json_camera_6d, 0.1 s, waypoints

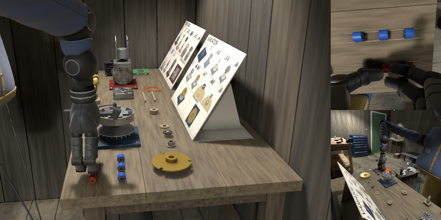R -190 143 898, 1 94 34, 1 34 -94, 5, tips 0 -16 159, 15 16 160, -15 7 160. Base. Camera 456, 0 -94 -34
{"arm": {"position": [-0.190, 0.143, 0.898], "rotation": [1.000, -0.016, 0.005, 0.010, 0.336, -0.942], "gripper": 0.005, "thumb": [0.000, -0.016, 0.159], "index": [0.015, 0.016, 0.160], "middle": [-0.015, 0.007, 0.160]}, "base": [0.000, 0.000, 0.000]}

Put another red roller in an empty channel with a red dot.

{"arm": {"position": [-0.190, 0.133, 0.893], "rotation": [1.000, -0.010, 0.007, 0.010, 0.339, -0.941], "gripper": 0.000, "thumb": [0.000, -0.013, 0.157], "index": [0.015, 0.012, 0.159], "middle": [-0.015, 0.006, 0.159]}, "base": [0.000, 0.000, 0.001]}
